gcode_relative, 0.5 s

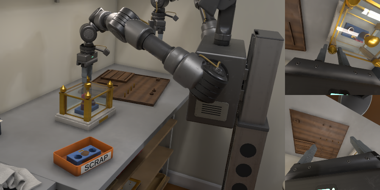R 366 -285 1082, 0 0 -100, -46 89 0, 110. L 609 -7 940, 0 0 -100, 8 100 0, 33. Base. Camera 40 1338 1423, 21 -91 -35, -96 -25 8

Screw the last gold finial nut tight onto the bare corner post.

T2 G91 G1 X-0.1 Y0.3 Z-0.6 A-0.1 B0.1 C-20.4 S16.4
